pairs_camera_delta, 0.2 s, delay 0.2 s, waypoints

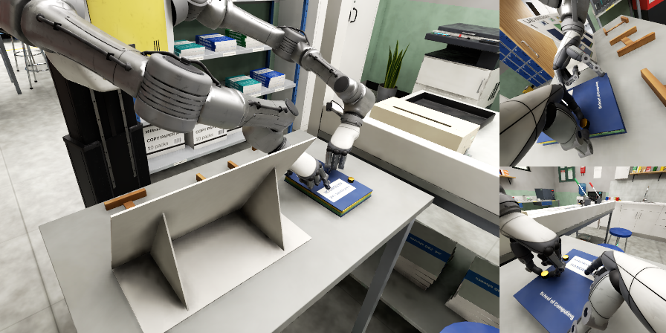R 176 34 926, 26 48 84, 81 37 -46, 73, tips 9 -11 132, 16 110 135, 7 47 81, -11 43 72. L 257 9 992, -6 84 54, 48 -45 75, 9, tips 17 -32 121, 18 -69 122, 7 -47 76, -11 -43 68. Base. Camera 565, 4 -84 -55

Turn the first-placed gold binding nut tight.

R: position x=-3 y=+10 z=+7 rotation rx=+0.0 ry=-0.4 rz=+0.0 grip=-15 thumb thumb_x=+1 thumb_y=+5 thumb_z=+1 index index_x=-3 index_y=-13 index_z=+3 middle middle_x=+0 middle_y=+0 middle_z=+0 ring ring_x=+0 ring_y=+0 ring_z=+0 | L: position x=+1 y=+0 z=+1 rotation rx=+0.4 ry=-21.4 rz=-13.9 grip=+1 thumb thumb_x=+0 thumb_y=+0 thumb_z=+0 index index_x=+0 index_y=-1 index_z=+0 middle middle_x=+0 middle_y=+0 middle_z=+1 ring ring_x=+0 ring_y=+0 ring_z=+1 | base forward=+0 left=+0 turn_left=+0.1
